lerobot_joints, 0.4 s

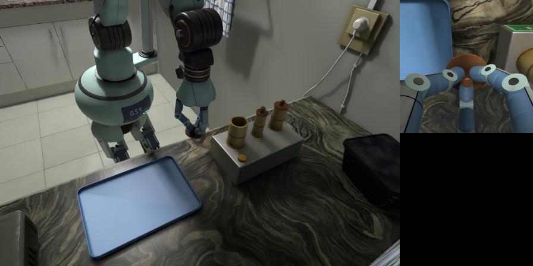R joints 11 21 96 1 57 -52, 484 -99 1039, -1 0 -100, 76 65 -1, 9, tips 0 -11 146, 11 6 146, -11 7 146. Torso joints 290. Camera 806 -469 1453, -47 58 -67, 75 66 3
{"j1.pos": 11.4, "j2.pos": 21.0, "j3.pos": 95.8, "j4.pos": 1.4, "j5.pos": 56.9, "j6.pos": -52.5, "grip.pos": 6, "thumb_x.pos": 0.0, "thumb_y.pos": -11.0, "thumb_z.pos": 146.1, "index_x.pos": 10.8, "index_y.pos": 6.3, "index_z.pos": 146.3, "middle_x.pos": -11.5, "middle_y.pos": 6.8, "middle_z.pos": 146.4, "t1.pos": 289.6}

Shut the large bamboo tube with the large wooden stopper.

{"j1.pos": 2.2, "j2.pos": 23.8, "j3.pos": 85.4, "j4.pos": 0.1, "j5.pos": 64.4, "j6.pos": -42.6, "grip.pos": 0, "thumb_x.pos": 0.0, "thumb_y.pos": -1.2, "thumb_z.pos": 141.3, "index_x.pos": -3.2, "index_y.pos": -0.7, "index_z.pos": 138.2, "middle_x.pos": 2.5, "middle_y.pos": -1.3, "middle_z.pos": 138.5, "t1.pos": 289.6}
